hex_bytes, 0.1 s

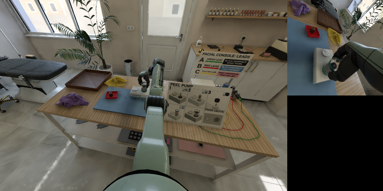R 4 546 761, 0 100 0, -70 0 71, 51, tips 19 20 149, 31 89 151, 8 90 150, -13 49 79. Camera 691, 0 66 75, 100 0 0

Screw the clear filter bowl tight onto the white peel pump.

8008078017FE7FE89BB598008407F67FF7E57F98007E77F98008007ED
